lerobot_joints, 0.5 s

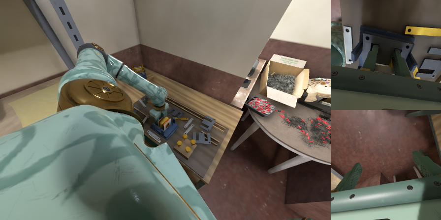R joints 66 47 -77 122 107 -114 110, 370 -187 976, 0 -1 -100, 0 100 -1, 110. L joints 58 89 -96 115 85 -61 -20, 272 452 869, 0 0 -100, 94 34 0, 32. Torso joints 403. Base. Head 60 48. Camera 85 68 1438, 34 58 -74, 86 -51 0
{"right_j1.pos": 66.1, "right_j2.pos": 47.3, "right_j3.pos": -76.8, "right_j4.pos": 122.2, "right_j5.pos": 107.4, "right_j6.pos": -114.3, "right_j7.pos": 109.8, "right_grip.pos": 100, "left_j1.pos": 58.0, "left_j2.pos": 89.3, "left_j3.pos": -96.3, "left_j4.pos": 115.5, "left_j5.pos": 84.5, "left_j6.pos": -61.3, "left_j7.pos": -19.9, "left_grip.pos": 29, "t1.pos": 402.5, "forward.pos": 0.0, "left.pos": 0.0, "turn_left.pos": 0.0, "pan.pos": 59.6, "tilt.pos": 47.8}

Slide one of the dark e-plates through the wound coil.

{"right_j1.pos": 66.1, "right_j2.pos": 47.3, "right_j3.pos": -76.8, "right_j4.pos": 122.2, "right_j5.pos": 107.4, "right_j6.pos": -114.3, "right_j7.pos": 109.8, "right_grip.pos": 100, "left_j1.pos": 58.0, "left_j2.pos": 89.4, "left_j3.pos": -96.1, "left_j4.pos": 115.9, "left_j5.pos": 84.1, "left_j6.pos": -61.6, "left_j7.pos": -19.3, "left_grip.pos": 34, "t1.pos": 402.5, "forward.pos": 0.0, "left.pos": 0.0, "turn_left.pos": 0.0, "pan.pos": 59.5, "tilt.pos": 47.8}
